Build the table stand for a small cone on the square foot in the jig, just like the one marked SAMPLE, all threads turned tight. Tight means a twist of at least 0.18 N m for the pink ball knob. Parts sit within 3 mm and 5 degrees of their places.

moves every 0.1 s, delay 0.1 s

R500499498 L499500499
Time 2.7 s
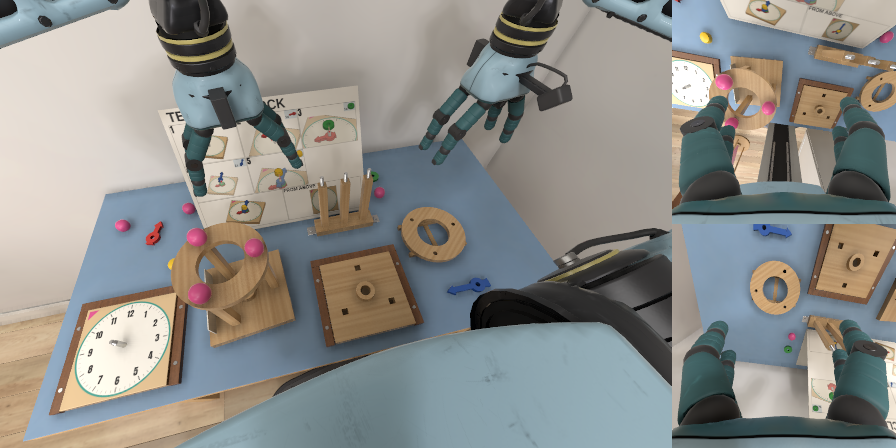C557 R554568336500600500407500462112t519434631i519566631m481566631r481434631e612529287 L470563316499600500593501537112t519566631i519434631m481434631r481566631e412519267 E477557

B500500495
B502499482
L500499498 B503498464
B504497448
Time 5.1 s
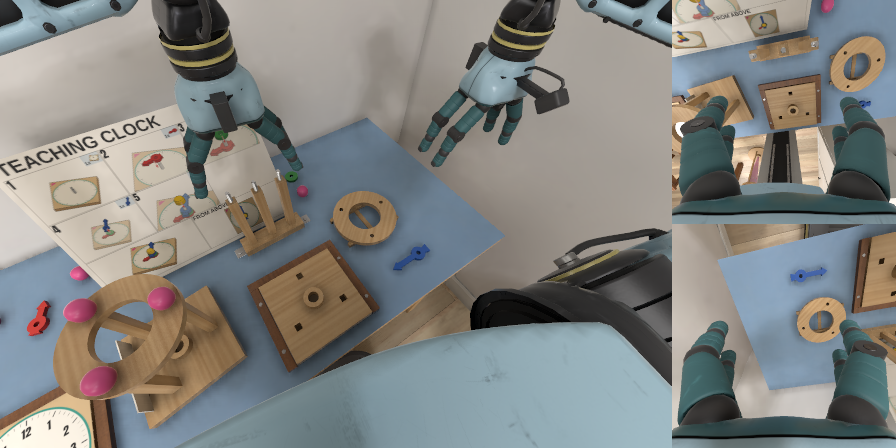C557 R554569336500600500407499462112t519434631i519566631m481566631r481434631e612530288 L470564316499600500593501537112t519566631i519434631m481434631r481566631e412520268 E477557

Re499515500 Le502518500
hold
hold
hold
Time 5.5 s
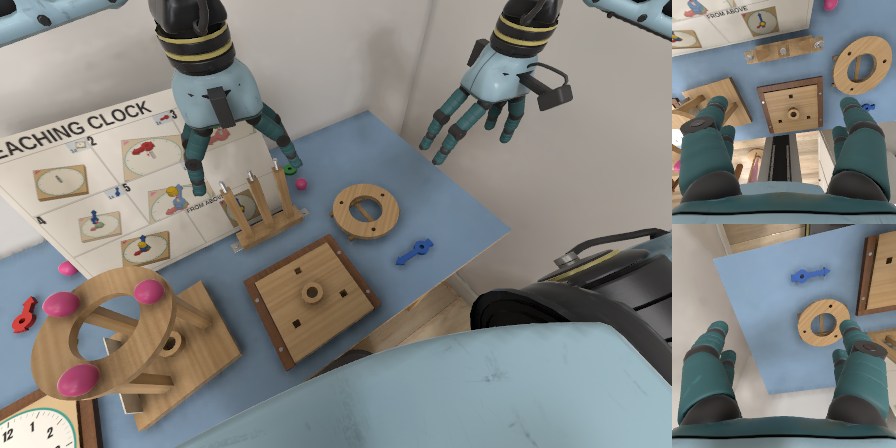C557 R554568335500600500407500462112t519434631i519566631m481566631r481434631e612529287 L470563317499600500593501537112t519566631i519434631m481434631r481566631e412519267 E477557

L500500498
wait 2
E504500
E523501
E555502
E590503
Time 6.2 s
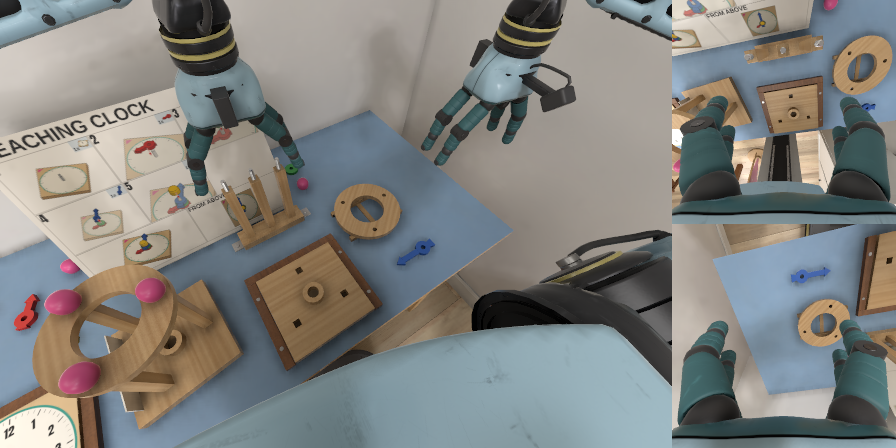C557 R557568334500600500407500464112t519434631i519566631m481566631r481434631e613529285 L472563317499600500593501536112t519566631i519434631m481434631r481566631e413519269 E478557

R499499499 E617504
E627504
L499500499 E620504
E595504
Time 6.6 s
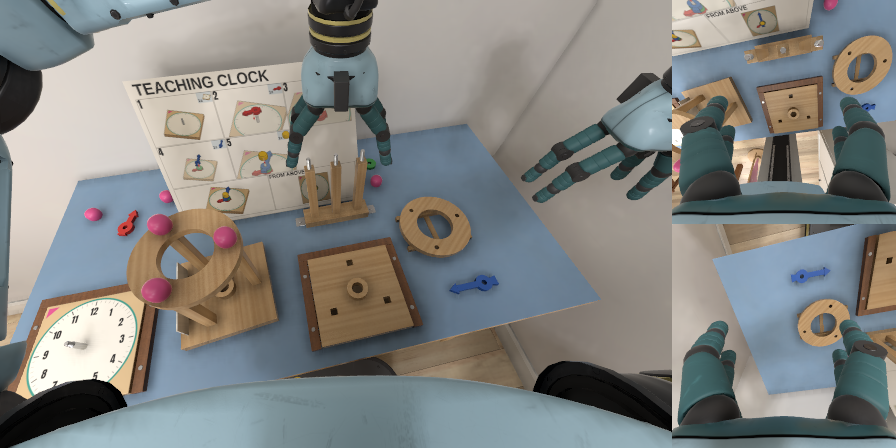C558 R593568303500600500400500505112t519434631i519566631m481566631r481434631e625528236 L508563322499600500600501495112t519566631i519434631m481434631r481566631e435519301 E502557

E559502
hold
hold
hold
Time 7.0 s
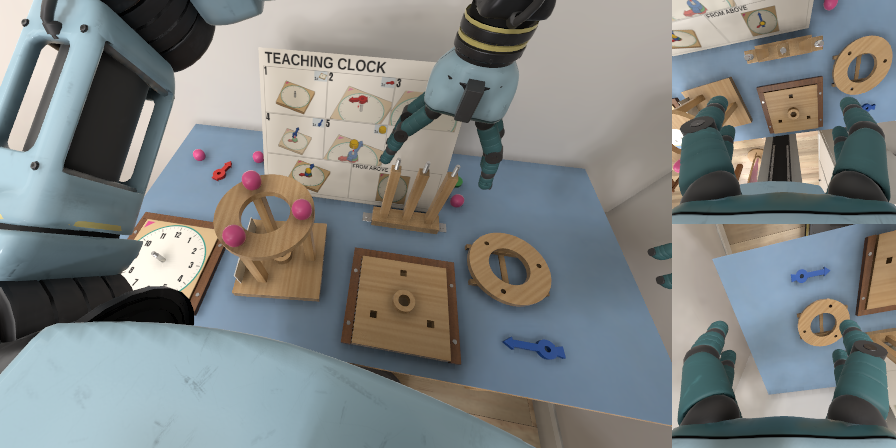C558 R611568270500600500407500536112t519434631i519566631m481566631r481434631e619528196 L536563315499600500593501463112t519566631i519434631m481434631r481566631e461519319 E521558

hold
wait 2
Rt500507500i500493500m500493500r500507500 L503488502500488500500t500493500i500507500m500507500r500493500
Rt500512500i500488500m500488500r500512500 L508478504500475500500t500488500i500512500m500512500r500488500
Rt500511500 L518475510500459500500t500488500i500512500m500512500r500488500
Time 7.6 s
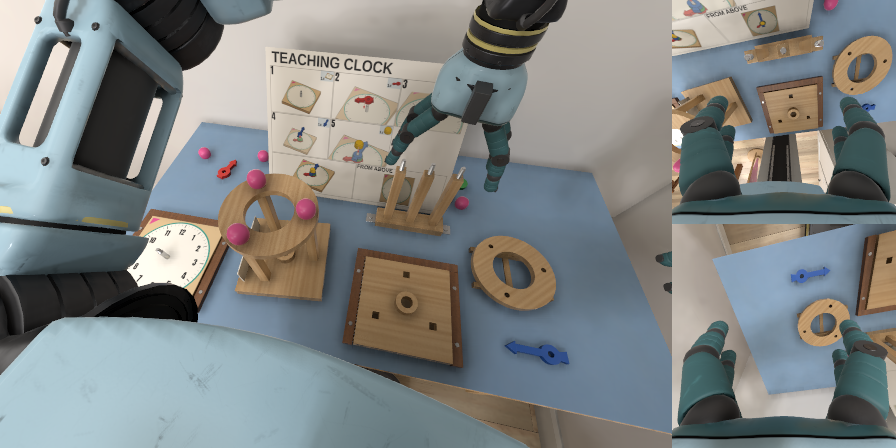C558 R611568269500600500407500537109t519438631i519563632m481563632r481437632e619528195 L538561314499600500594501467109t519562631i519437631m481437631r481563631e463518318 E521558

Rt500511499i500489499m500489499r500511499 L527479514500448500500t500489500i500511500m500511500r500489500
Rt500511500i500489500m500489500r500511500 L534490518500441499500t500489500i500511500m500511500r500489500
Rt500511500i500489500m500489500r500511500 L536500519501438499500t500489500i500511500m500511500r500489500
Rt500512500i500488500m500488500r500512500 L534511518501437499500t500489500i500511500m500511500r500489500
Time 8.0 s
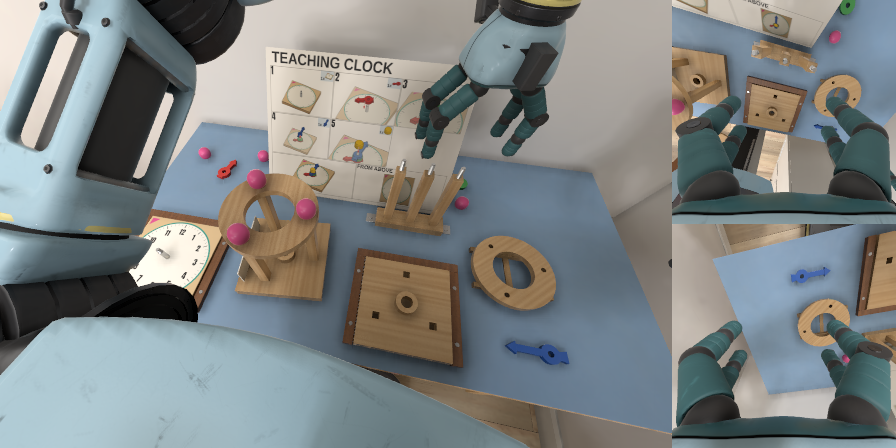C558 R611568269500600500407500537084t519451631i519551631m481551631r481449631e619528195 L545556318499600499599501511084t519549631i519449631m481449631r481551631e470515315 E521558

Rt500510500i500489500m500489500r500511500 L531520517501436500500t500489500i500511500m500511500r500489500
Ri500490500m500490500r500510500 L527529515501436499500t500489500i500511500m500511500r500489500
Ri500497500m500497500r500503500 L523536513501438499500t500488500i500511500m500511500r500489500
Rt500507499i500490499m500490499r500510499 L517538509501445499500t500488500i500512500m500512500r500488500
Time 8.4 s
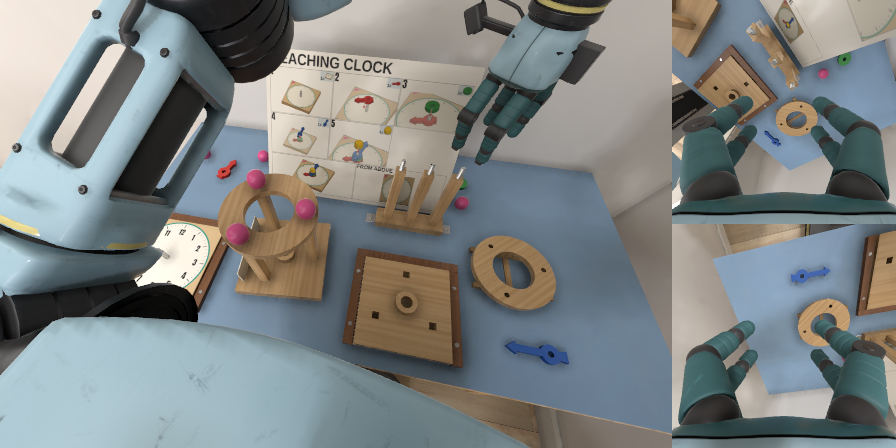C558 R611568269500600500407500537059t519463631i519538631m481538631r481462631e619528195 L555560323499600499571501571058t519536631i519462632m481462631r481538631e481517310 E521558

Rt500500499i500499500m500499500r500501500 L510537505501455499500t500494500i500511500m500511500r500489500
Rt500499500 L505527502501470499500t500496500i500506500m500506500r500494500
Ri500503500m500503500r500497500 Lt500498499i500502499m500502499r500498499
L499506500500493500500t500494498i500507498m500507498r500493498
